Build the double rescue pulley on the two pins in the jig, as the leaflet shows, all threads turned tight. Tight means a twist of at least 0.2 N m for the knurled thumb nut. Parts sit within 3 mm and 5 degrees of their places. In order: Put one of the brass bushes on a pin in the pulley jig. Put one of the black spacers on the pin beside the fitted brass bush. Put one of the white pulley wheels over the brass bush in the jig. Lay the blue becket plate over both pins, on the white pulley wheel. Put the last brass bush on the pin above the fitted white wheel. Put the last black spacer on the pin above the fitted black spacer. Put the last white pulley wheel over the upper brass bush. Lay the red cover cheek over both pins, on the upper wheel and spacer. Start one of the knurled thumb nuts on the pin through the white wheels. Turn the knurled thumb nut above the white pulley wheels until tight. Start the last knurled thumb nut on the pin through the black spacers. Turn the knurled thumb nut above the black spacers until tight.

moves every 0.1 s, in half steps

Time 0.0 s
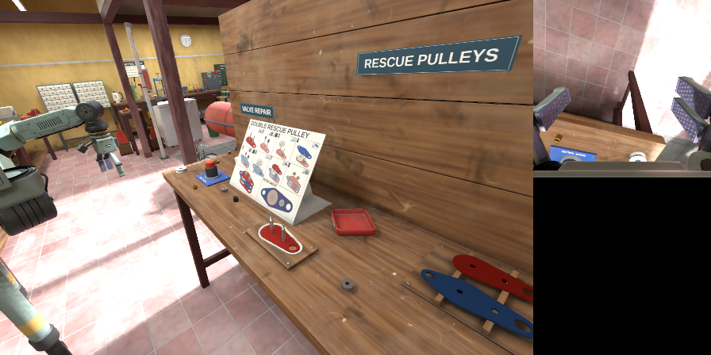C525 R342584467501600500419501558120e258543439

hold
B504501500
B513502500
B525504500
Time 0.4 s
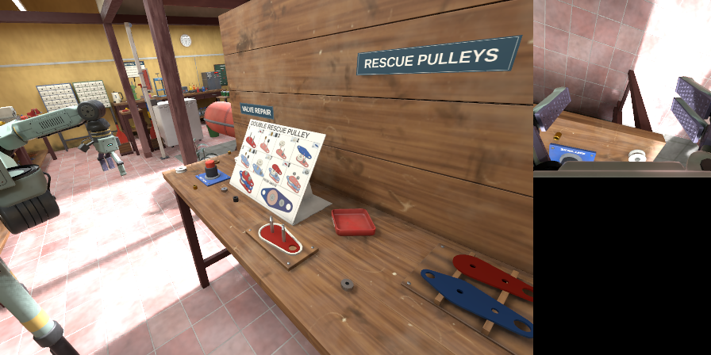C525 R343583470501600500419501558120e259543441

B538507500
B548509500
B557510500
B561511500
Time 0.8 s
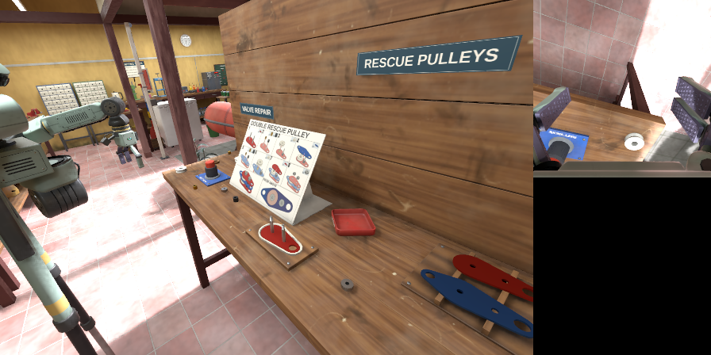C525 R353584490501600500419501558120e268543459

B564511500
B563511499
B560511499
B553510500
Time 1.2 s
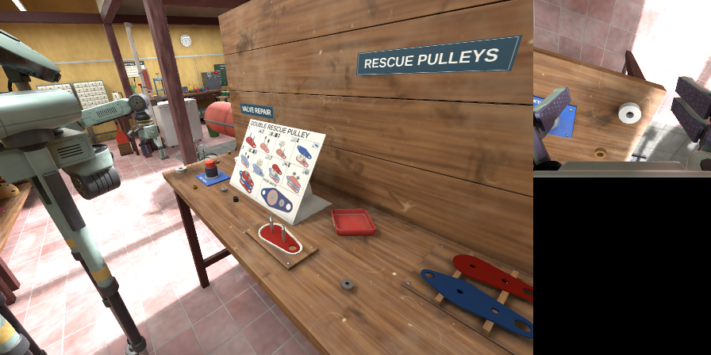C525 R365584514500600500419501558120e280543484

B544508500
B535506500
B524504500
B511502500
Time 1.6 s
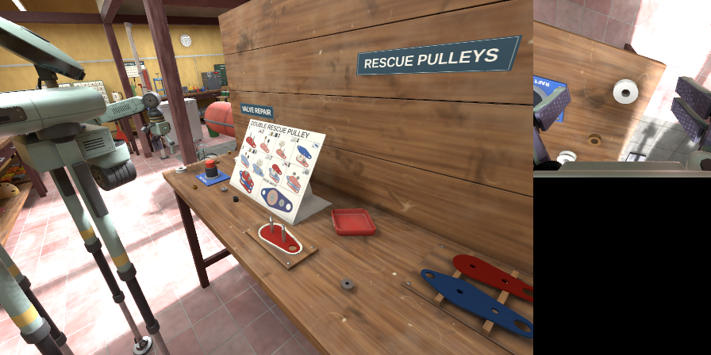C525 R371584527500600499419501558120e287543498

hold
hold
hold
hold
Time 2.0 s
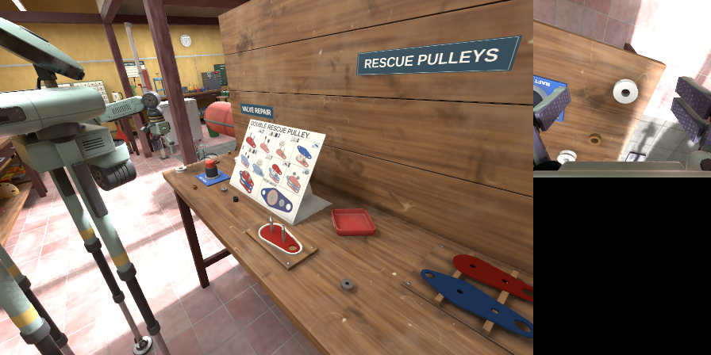C525 R370584526500600500419501558120e287543499

hold
R517500518500488500460
R537502540500474500460
R555504560500466500460
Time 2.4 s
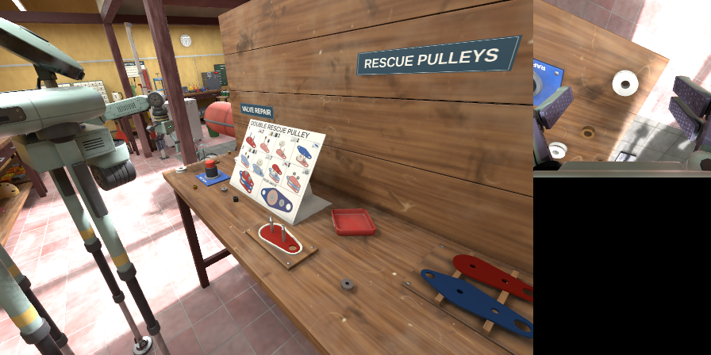C525 R376584532500600499412501548112e290541502

R565504570502464500460e564494564
R571504577502462500460e572502571
R573506578502460500460e575492559
R572504579502460500460e576484549
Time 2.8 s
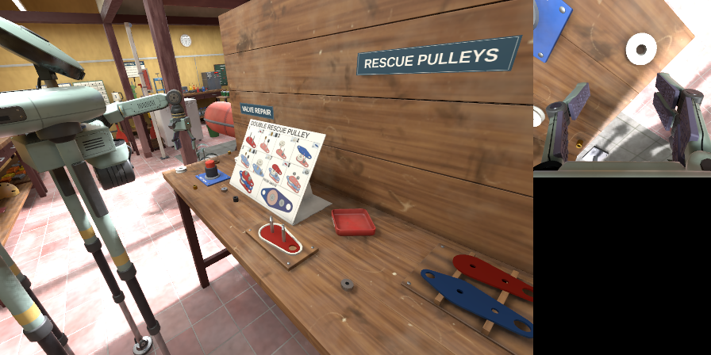C525 R391585548500600499402500521077e305539515

R574502580502460500460e580492548
R572504579502462500466e579516552
R574506580502460500500e585522551
R574506580502460500500
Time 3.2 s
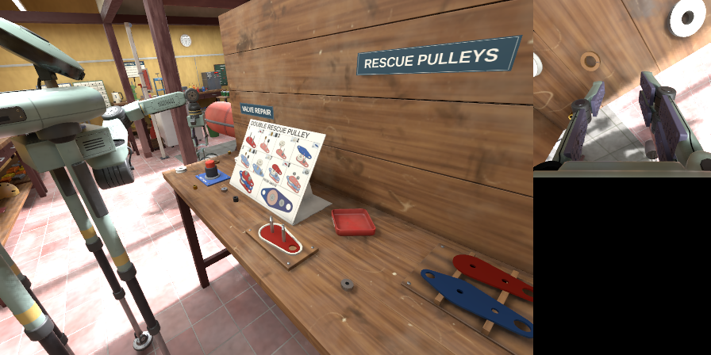C525 R406586565500600499400500492041e324540526

R573504578504460499500
R571504577504460499500
R572504579502460500500
R572510581502460500500
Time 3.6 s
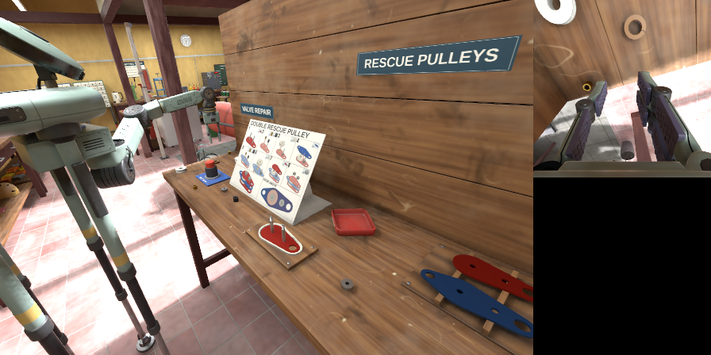C525 R422587581500600499407499464039e345542532

R571518577504460499500
R562538567504460499500
R548554552502462500500
R527558532502468500500
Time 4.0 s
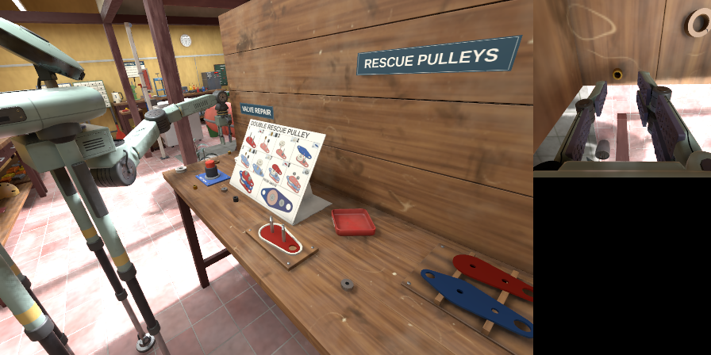C525 R434595594500600499421499439039e367548534

R512548514502474500500
R501528504
R500508502502496500500
R500502500
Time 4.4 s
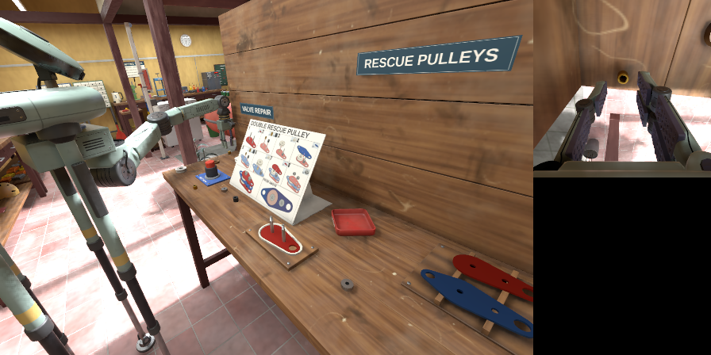C525 R434600595499600500427500432039e368551535

hold
R500502500
R500514500
R498530499
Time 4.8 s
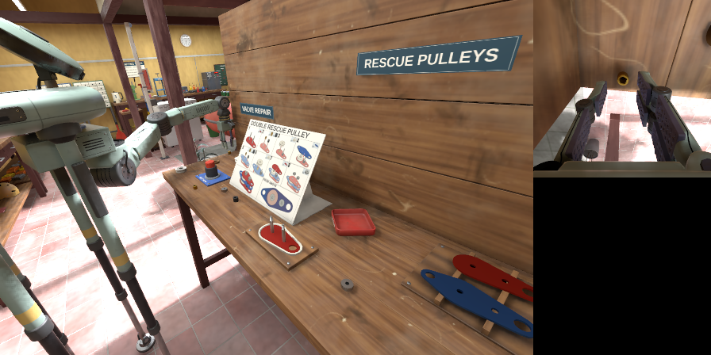C525 R434602595500600500427500432039e368552535

R498540499
R498542500500500500488
R500534500
R500524500
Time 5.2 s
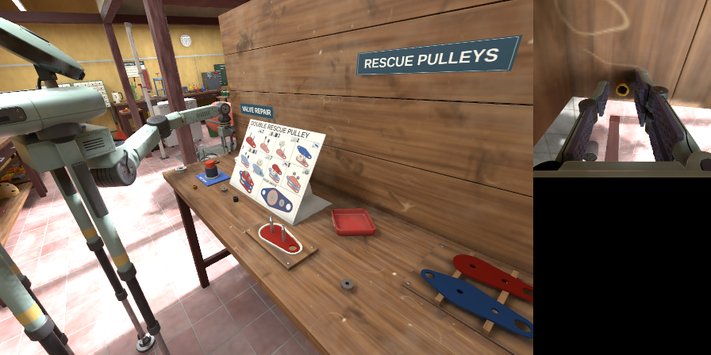C525 R434610595500600500427500432030e365555536

R500512500
hold
hold
R500500500500500498485
hold
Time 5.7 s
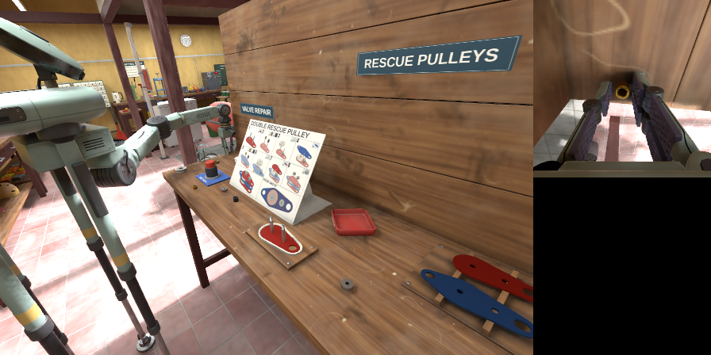C525 R434611595500600500427500432026e365556537

R500500500
hold
hold
hold
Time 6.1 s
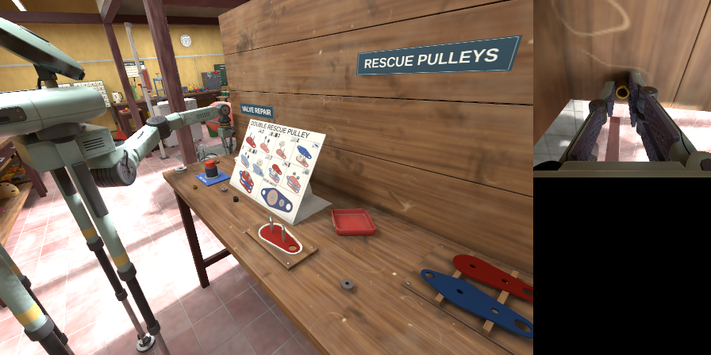C525 R434611595500600500427500432016e365556537

hold
hold
R500472500
R500442500
R501412496
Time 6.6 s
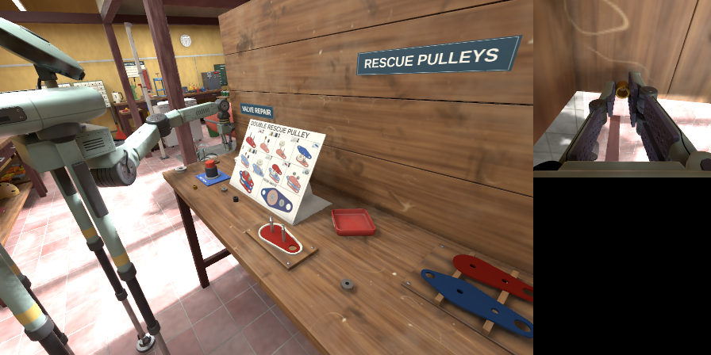C525 R434603595500600500427500432016e366553536

R502400491
R503394479
R505402464
R510430435
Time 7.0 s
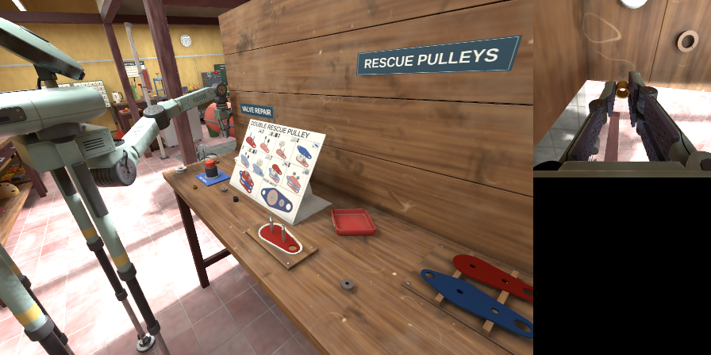C525 R435582589501600500427501432016e368543532

R513456412
R514482400
R515496395
R518502390
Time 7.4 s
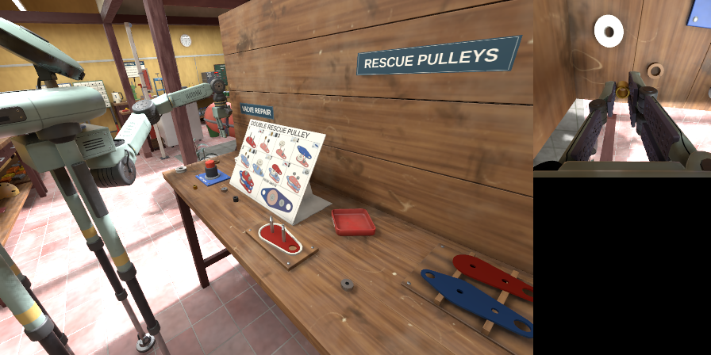C525 R438578567500600501427501432016e358537531

R517502388e473496499
R518502390e482502501
R516502393e489496499
R518502390e499504502
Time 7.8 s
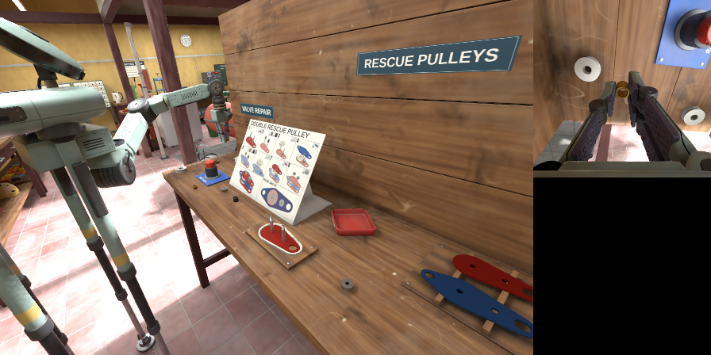C525 R441578544500600501427500432016e354535530

R516500391e508514506
R516502393e513506503
R518502390
R519500388e529500501
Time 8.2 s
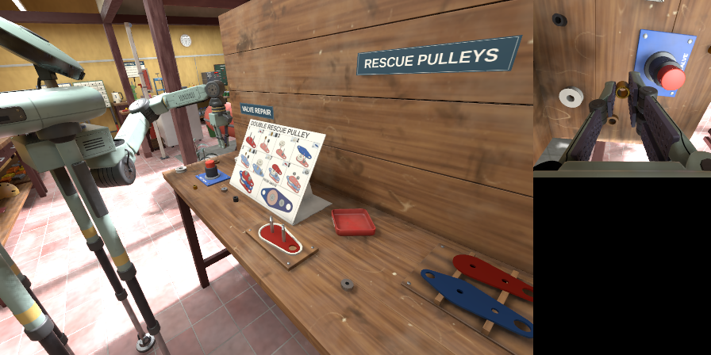C525 R444578520500600500427500432016e356535530

R520500390e540514504
R522502393e545504499
R525502395e549488490
R528500392500500500500e562496491
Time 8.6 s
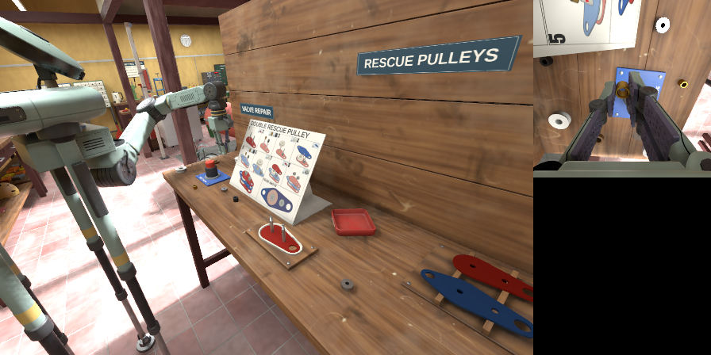C525 R449578497500600500427500432016e365535529

R531500393e574510492
R534500397e574500483
R538500396e583504479
R540500397e591512475
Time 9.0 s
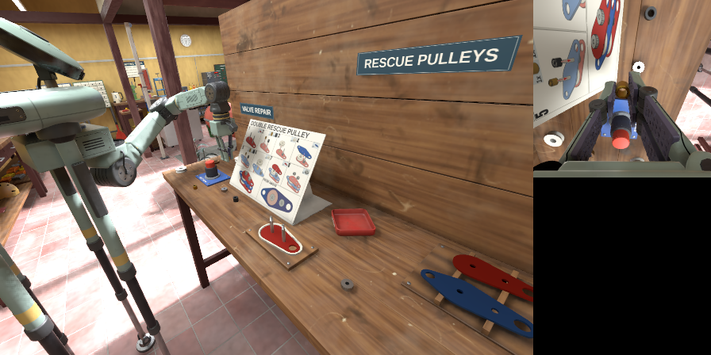C525 R456578475500600501427500432016e382535525

R542502398e586504466
R545500400500500498500e579488453
R548498403e577490447
R552498402e590514446
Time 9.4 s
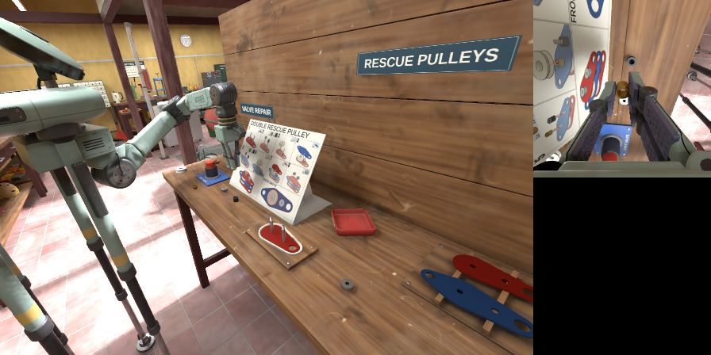C525 R466578453500600501427500432016e400535516

R553500406e589518443
R552502404
R552500404
R552500404
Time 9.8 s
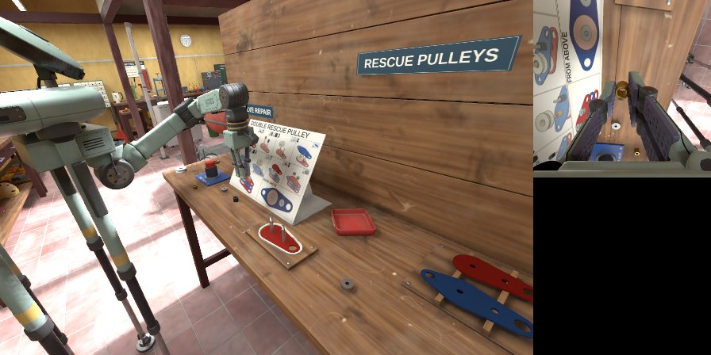C525 R477578432499600501427500432016e418536501

R553500408
R555500406
R555500406
R553504406
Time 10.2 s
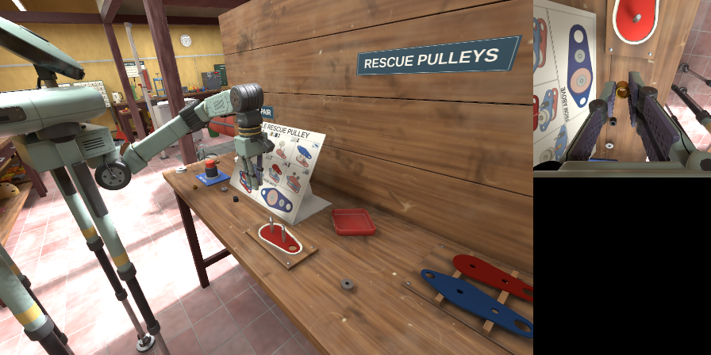C525 R488578412499600501427500432016e430536481

R553510408
R547532418
R539552434
R526556463
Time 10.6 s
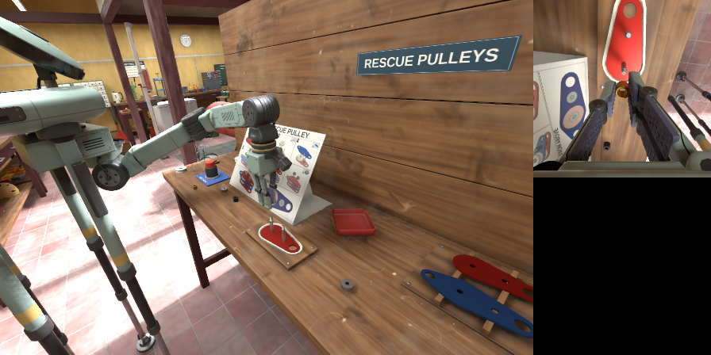C525 R497586395499600501427500432016e438541462

R511548487
R502528501
hold
hold
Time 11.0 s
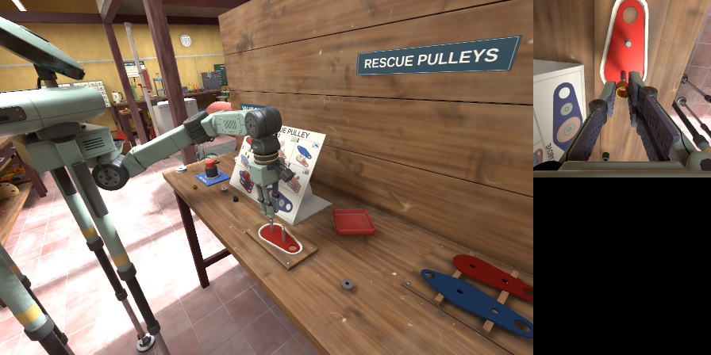C525 R498591395500600500427500432016e439544461

hold
R498504500
R496508501
R498512500
R500516500
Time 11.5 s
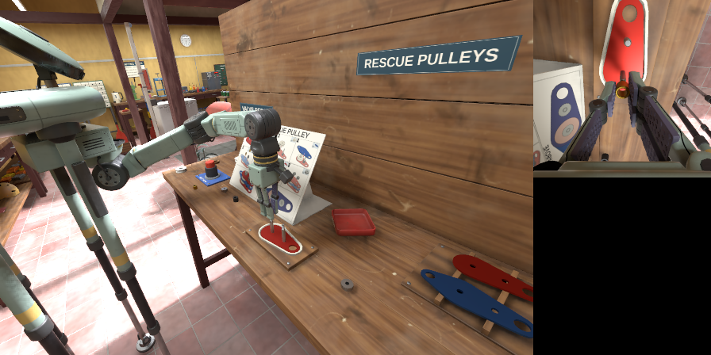C525 R497593395500600500427500432016e439545462

R500522500
R498528500
R500530500
R500532500
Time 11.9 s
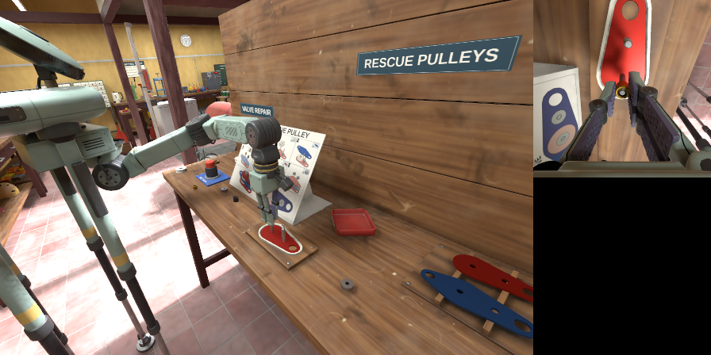C525 R497598395500600500427500432016e440547463

R500534500
R500532500
R500526500
R500520500
